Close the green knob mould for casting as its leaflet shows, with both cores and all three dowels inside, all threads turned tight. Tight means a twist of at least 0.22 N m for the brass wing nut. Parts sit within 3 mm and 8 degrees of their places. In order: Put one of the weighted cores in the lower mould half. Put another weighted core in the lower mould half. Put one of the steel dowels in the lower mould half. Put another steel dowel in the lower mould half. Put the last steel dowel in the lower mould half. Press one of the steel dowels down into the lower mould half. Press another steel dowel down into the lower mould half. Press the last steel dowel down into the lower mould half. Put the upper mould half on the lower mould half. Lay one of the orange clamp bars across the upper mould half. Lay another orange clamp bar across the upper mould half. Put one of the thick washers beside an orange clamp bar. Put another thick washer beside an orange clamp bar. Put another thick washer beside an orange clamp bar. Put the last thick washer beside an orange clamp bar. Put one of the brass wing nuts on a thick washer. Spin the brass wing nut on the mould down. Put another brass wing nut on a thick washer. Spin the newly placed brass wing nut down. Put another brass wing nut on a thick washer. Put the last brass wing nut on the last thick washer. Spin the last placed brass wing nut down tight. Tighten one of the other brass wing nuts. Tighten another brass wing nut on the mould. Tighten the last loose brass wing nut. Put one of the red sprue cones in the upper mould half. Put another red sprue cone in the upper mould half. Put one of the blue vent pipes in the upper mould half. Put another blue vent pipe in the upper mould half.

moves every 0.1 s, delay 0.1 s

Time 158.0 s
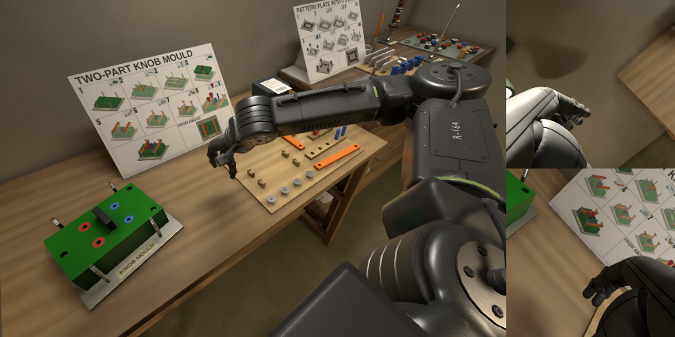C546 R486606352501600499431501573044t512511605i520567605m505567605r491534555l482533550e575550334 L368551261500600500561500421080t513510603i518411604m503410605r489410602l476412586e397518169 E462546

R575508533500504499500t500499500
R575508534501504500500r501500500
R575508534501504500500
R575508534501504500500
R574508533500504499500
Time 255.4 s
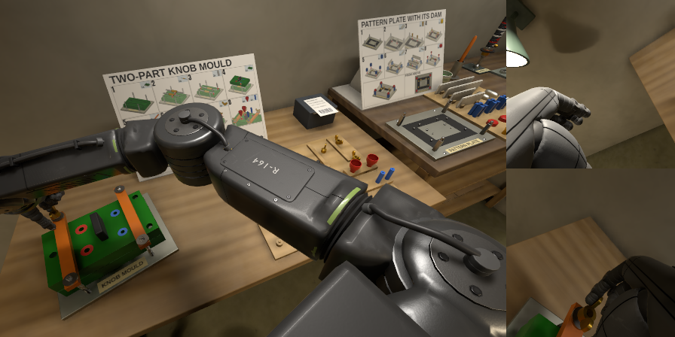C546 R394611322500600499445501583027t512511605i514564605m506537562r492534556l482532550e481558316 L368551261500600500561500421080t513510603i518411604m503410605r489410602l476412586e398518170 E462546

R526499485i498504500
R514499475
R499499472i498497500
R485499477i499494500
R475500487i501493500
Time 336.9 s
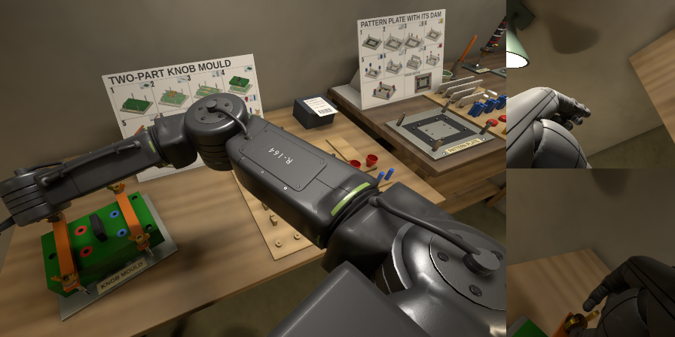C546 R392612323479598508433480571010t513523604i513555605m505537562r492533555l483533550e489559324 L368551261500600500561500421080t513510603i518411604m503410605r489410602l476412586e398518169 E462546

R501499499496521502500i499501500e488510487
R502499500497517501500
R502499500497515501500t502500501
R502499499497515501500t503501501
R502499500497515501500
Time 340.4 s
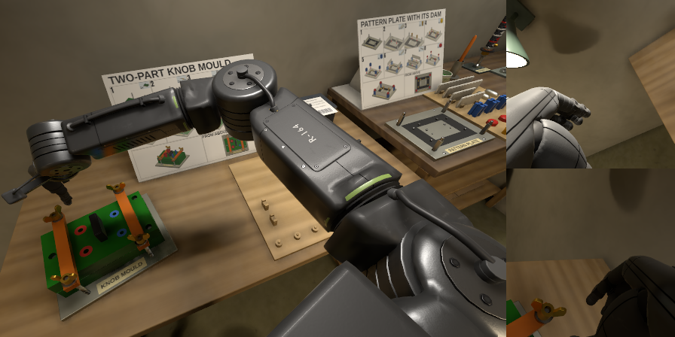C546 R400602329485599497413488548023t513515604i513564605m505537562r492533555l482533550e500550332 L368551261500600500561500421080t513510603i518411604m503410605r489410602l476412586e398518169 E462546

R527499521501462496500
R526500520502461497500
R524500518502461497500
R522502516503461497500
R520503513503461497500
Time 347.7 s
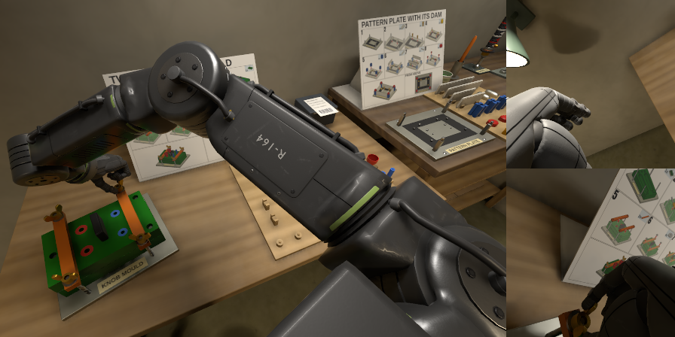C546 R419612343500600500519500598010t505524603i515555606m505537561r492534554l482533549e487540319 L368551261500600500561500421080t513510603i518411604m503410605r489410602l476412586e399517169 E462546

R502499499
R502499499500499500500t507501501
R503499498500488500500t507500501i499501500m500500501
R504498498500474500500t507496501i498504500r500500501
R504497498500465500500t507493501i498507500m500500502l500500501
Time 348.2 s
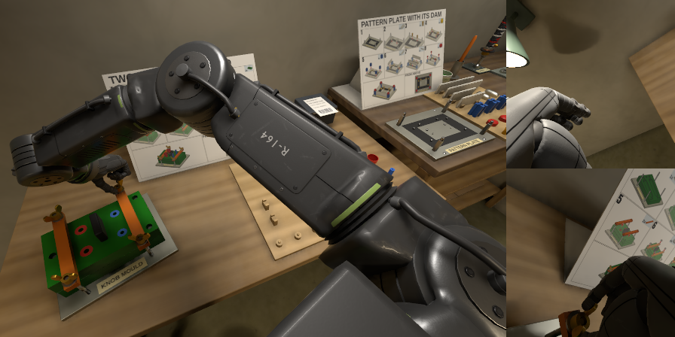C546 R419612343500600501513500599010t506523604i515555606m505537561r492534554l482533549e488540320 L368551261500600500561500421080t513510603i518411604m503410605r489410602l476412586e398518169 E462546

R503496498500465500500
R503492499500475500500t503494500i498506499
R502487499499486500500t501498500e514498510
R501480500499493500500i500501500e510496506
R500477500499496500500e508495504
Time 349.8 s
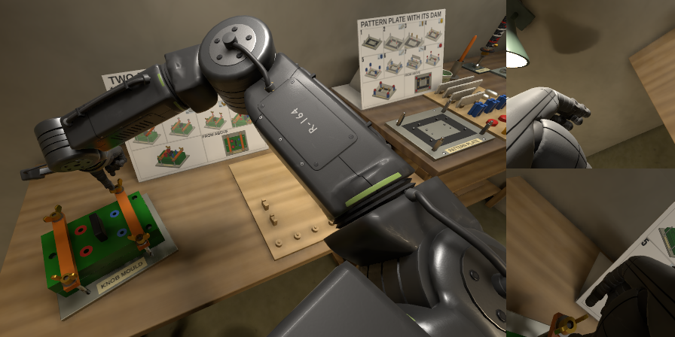C546 R419606343500600500466500594018t513518605i512561605m505536563r492534555l482533550e499536328 L368551261500600500561500421080t513510603i518411604m503410605r489410602l476412586e398518169 E462546

R501505501t500502500i500498500
R501506500t500506499i501493499m500500498r500500499l500500499
R501506500t499500500i500499500m499500500r500499500l500499500
R501506500t500504499i500496499m500500499r500500499
R502507500t500499500i500501500m500500501r500500501
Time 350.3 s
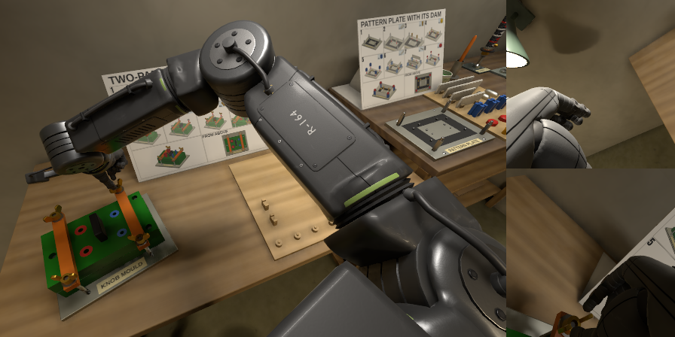C546 R418608343500600500463500593009t513524604i513554605m505536562r492534555l482533550e499537328 L368551261500600500561500421080t513510603i518411604m503410605r489410602l476412586e398518169 E462546

R502507500i500501500
R502507500
R501505500500504500500
R501503499500511500500
R501501499500516500500
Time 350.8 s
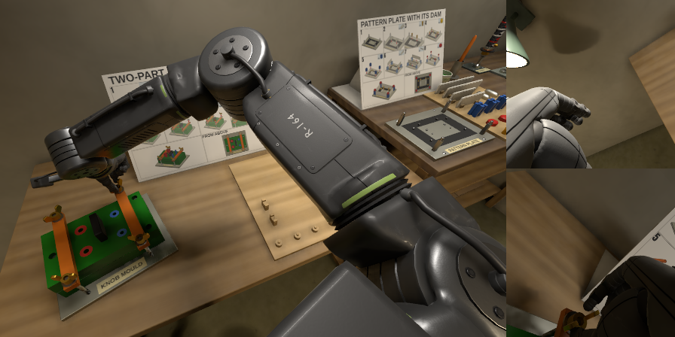C546 R419611343501600500465500594011t513523604i513556605m505536563r492534556l482532550e498539328 L368551261500600500561500421080t513510603i518411604m503410605r489410602l476412586e398518169 E462546

R502500499500517500500
R501499500500516500500e487503491
R501499500500515500500t501501500
R501499500500515500500t501504500i500497500m500500499r500500499
R501499500500515500500t502506499i500496499m500500497r500500498l501501498
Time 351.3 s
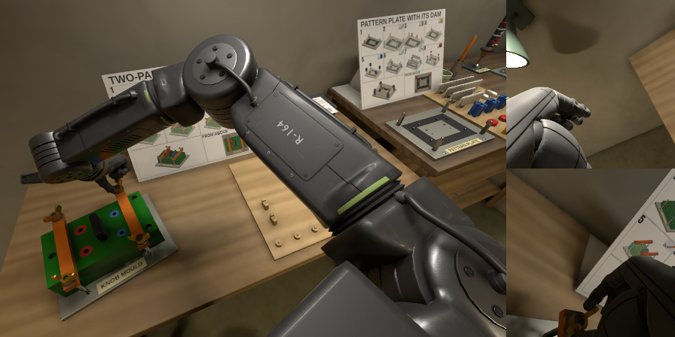C546 R418612343501600500488501599011t511522604i513556605m505536563r492534556l482532550e493540326 L368551261500600500561500421080t513510603i518411604m503410605r489410602l476412586e398518169 E462546

R501499500500515500500t502507499i500495499r500500497l501500498e487501489
R502499500501515500500t503507499i500494499m500500497l501500498
R502499500501515500500t504508499m500500497r500500498l500500498
R502499499501515500500t505507499r500500498l500500498
R502499499500516500500t506505499i499496499m500500498r500500498e486501486
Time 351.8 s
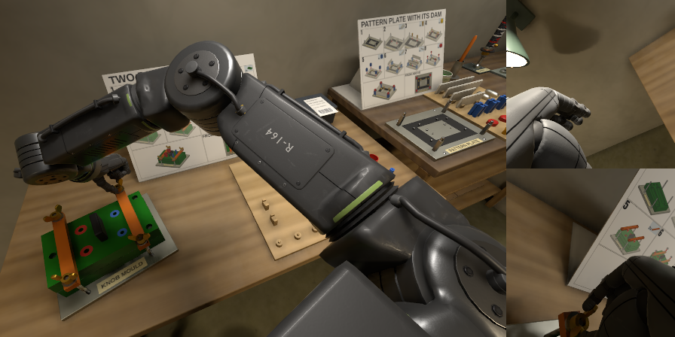C546 R419611343500600500509500600010t506523604i514555606m505537558r492534552l482533547e489541322 L368551261500600500561500421080t513510603i518411604m503410605r489410602l476412586e398518169 E462546

R502499499500516500500t507504500i499497499r500501499l500501499e484498483
R503499500500516500500t508503500i499498499m500500501e483496481
R503499499500516500500t509502500l500501501e485497481
R503499499500515500500t510502501i498499500m500500502r500500501l500500501e484499481
R503499499500513500500r500500502l500500502e486500483
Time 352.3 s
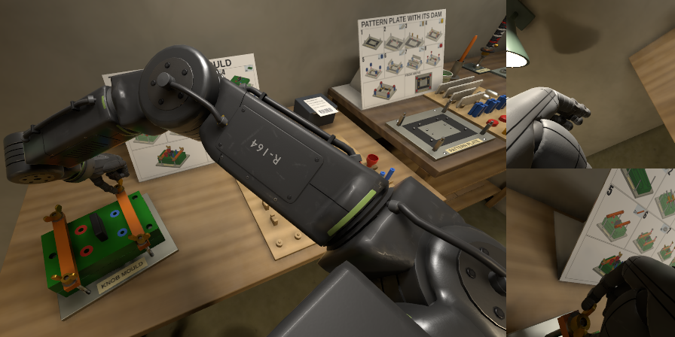C546 R418611343500600500530500595010t501523603i515555605m505537558r492534551l482534546e484540316 L368551261500600500561500421080t513510603i518411604m503410605r489410602l476412586e398518169 E462546

R504499499500510500500t512506500i498495498r500500501l500500501
Rt513505501i498496499m500500499r500500499l500500499
Rt513504501i497498499
Rt514502501l501500499
Ri497499499m500500501r500500501l501500501
Rt514501501
R505499499500497499500t513501502i498500500
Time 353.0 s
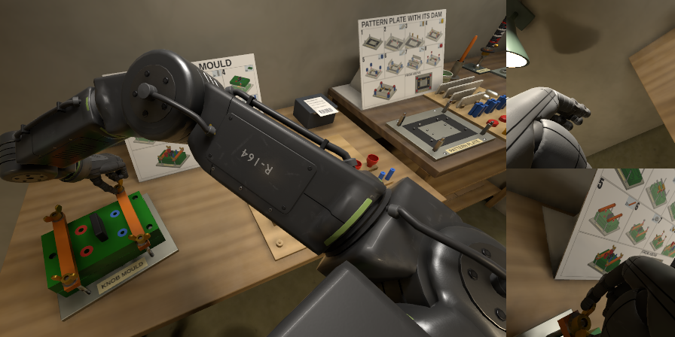C546 R418612343500600500538500592009t499524602i516554605m505537558r492534551l482534547e481539312 L368551261500600500561500421080t513510603i518411604m503410605r489410602l476412586e399518169 E462546

R506500498500478499500t513499502i498502500m500500502r500500501l500500501e516496518
R507500498500459500500t513495502i498506500m500500503r500500502l500500501e534494535
R506498498500449500500t511493501i497508500m500500503l500499502e540493539
R505495499500453501500t508493501i497508500r500500502l500499502e538496534
R503490499500468500500t505494501i497508501e527498522
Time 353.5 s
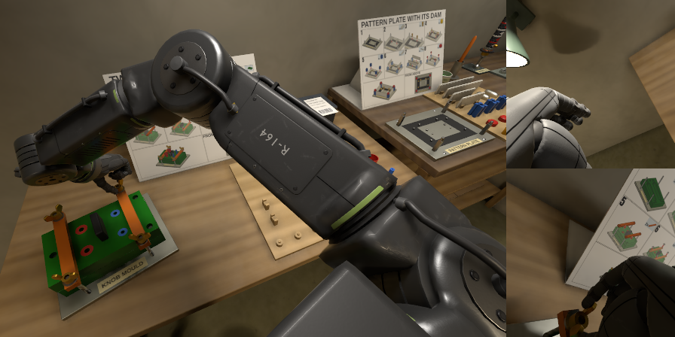C546 R419612343500600500503500600014t509520604i516557605m505536561r492534554l482533549e489537321 L368551261500600500561500421080t513510603i518411604m503410605r489410602l476412586e398517169 E462546

R501485498500481500500t502498500i497505500e519499514
R500479494500483500500i498502500e517494510
R500476488500477500500t499501500i500499500e520490510
R501478476499468500500i501498500e524495514
R501483466499464500500
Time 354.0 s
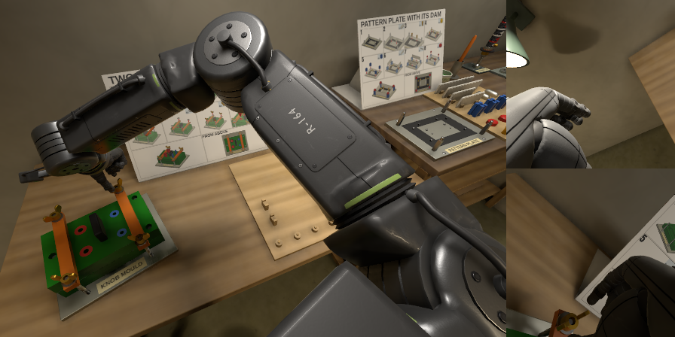C546 R419606341501600501465500594022t513516604i512565605m505536562r492534555l482533550e499534327 L368551261500600500561500421080t513510603i518411604m503410605r489410602l476412586e398518169 E462546

R501490458499462500500
R500494454500461501500i500499500
R500497451500461501500
R500499450499460500500e507499503
R500500450499461500500
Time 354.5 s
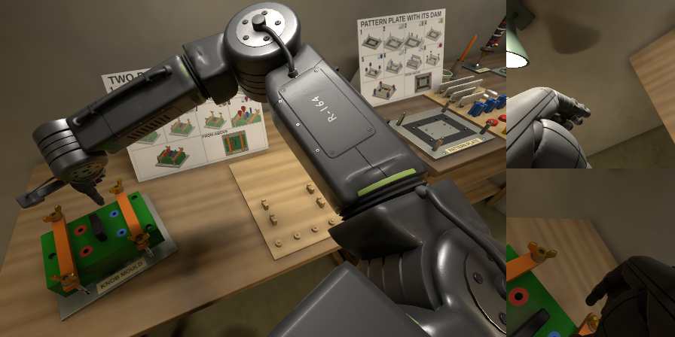C546 R418601325500600501422499562021t513516605i513563605m505536562r492534555l482533550e506533331 L368551261500600500561500421080t513510603i518411604m503410605r489410602l476412586e398518169 E462546

R500500450499460500500
R500500451499461500500
R500501453500461500500
R500502456499461500500e493507499
R500503460499460500500e491511499
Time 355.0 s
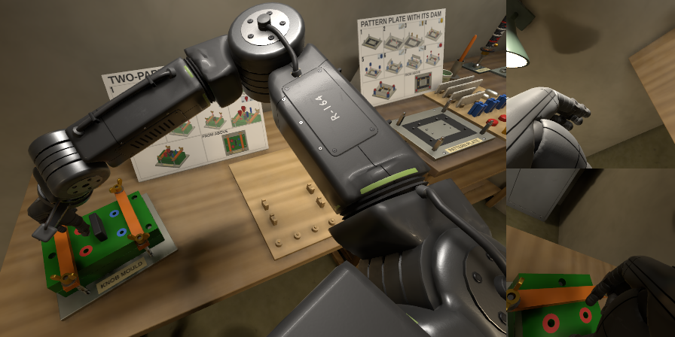C546 R418601305500600501401500511021t512516605i513563605m505536562r492534555l482533550e507533332 L368551261500600500561500421080t513510603i518411604m503410605r489410602l476412586e398517169 E462546

R500506467499460500500
R500509473499461500500
R501511481499461501500
R501512487499464501500
R501509493500474501500
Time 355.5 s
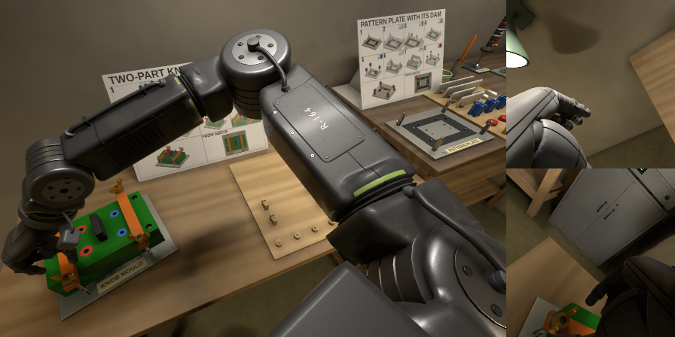C546 R417604291500600501411501455021t512516605i513563605m505536562r492534555l482533550e503542332 L368551261500600500561500421080t513510603i518411604m503410605r489410602l476412586e398518169 E462546

hold
hold
hold
R502499500
Rt500501500i500499500
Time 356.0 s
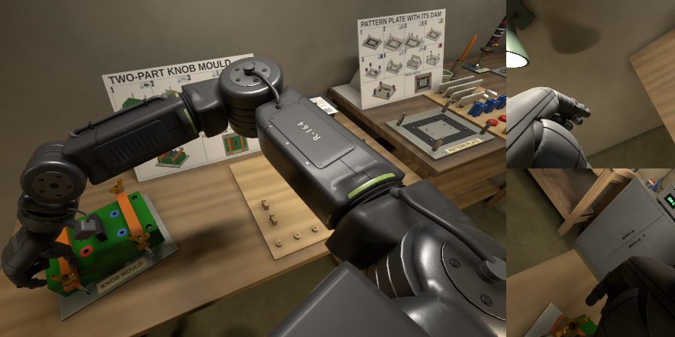C546 R417606289500600501423500436021t512516605i513563605m505536562r492534555l482533550e502549333 L368551261500600500561500421080t513510603i518411604m503410605r489410602l476412586e398518169 E462546

R501500500t500505500i500495500
R500502501499499500500i500495500
R499504501t500505500i500494500
R500505501t500503499i500496499
R501506500t501508498i501492498m500500498r500500498l500501498
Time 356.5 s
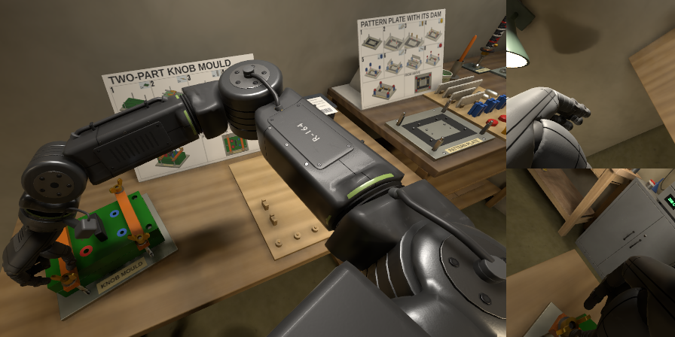C546 R417607290500600500423500436013t513521605i513557606m505536562r492534555l482533550e502550333 L368551261500600500561500421080t513510603i518411604m503410605r489410602l476412586e398518169 E462546

R501506500t500501500i500498500m499500500r499500500l501500500
R501507500t500504499i500495499m500500499r500500499l500500499
R501507500t500504499i500496499m500500497r500500498l500500498
R502507500t500498501i500503501m500500501r500500501l500500501
R502507499500504500500t500496501e499496499
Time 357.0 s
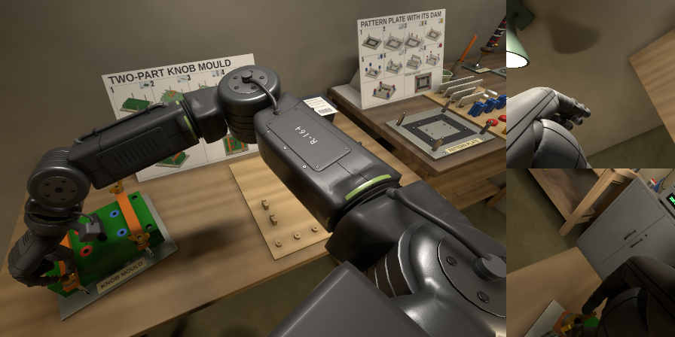C546 R417610290500600500424500436004t512527603i513550604m505536560r492534553l482533548e501552333 L368551261500600500561500421080t513510603i518411604m503410605r489410602l476412586e398518169 E462546

R501505499501519500500t501495501i499506501m500500502e498480497
R501502500501536500500i499502500m500500501e499464495
R502500499500549500500t501500500e498477496
R503499499499556500500e496496497
R501498500499556501500
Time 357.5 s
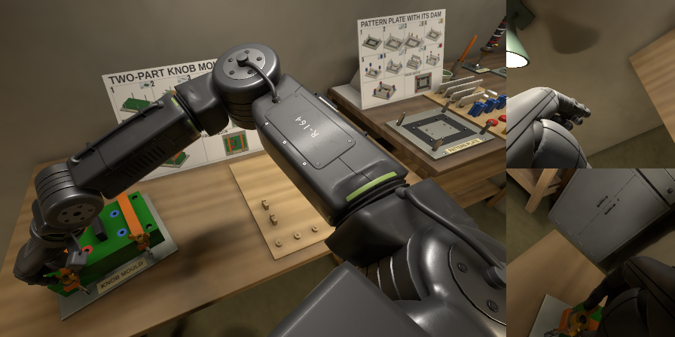C546 R417612290501600501405501470012t509522604i513557606m505536562r492534555l482533550e501544332 L368551261500600500561500421080t513510603i518411604m503410605r489410602l476412586e398518169 E462546

R500498501500550502500t506501501i499498500
R500498501500543502500t507501501
R501498500500539501500t508502501e481500487
R502499500500538501500t509502500i498498499e479494484
R502499500501537500500t510503500
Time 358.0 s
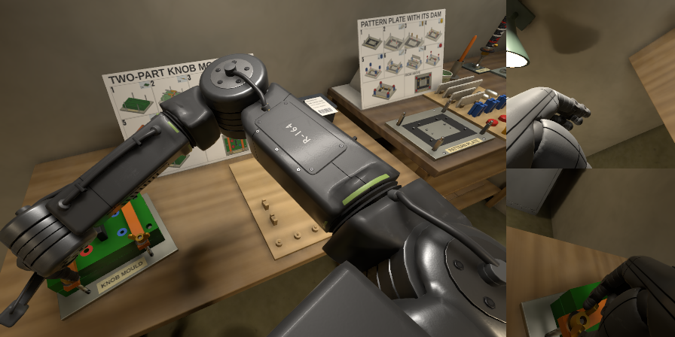C546 R417612290500600500407500535012t507522605i513557606m505536562r492534555l482533550e496547329 L368551261500600500561500421080t513510603i518411604m503410605r489410602l476412586e398517169 E462546

R502499500501537500500t511503500i498497499e475487477
R502499500500537500500t512503500e474486474
R502499500500537500500t513503500e475486473
R502499500500537500500t514503499e475482469
R502498500501537500500t515504499i498496499e475476463
